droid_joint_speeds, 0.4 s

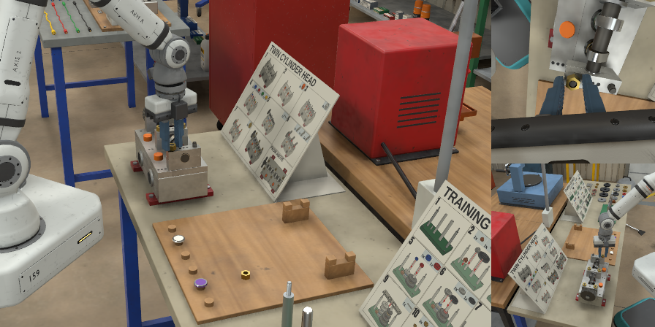R joints -66 13 123 0 44 -88, 225 378 150, 0 0 -100, 44 90 0, 23. Torso joints 491. Base. Camera 1043 -884 871, -40 80 -46, 89 46 2

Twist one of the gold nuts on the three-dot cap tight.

[0.00, -0.01, 0.01, 0.01, -0.02, -1.67, 1.00, 0.000, 0.000, 0.000, 0.000]
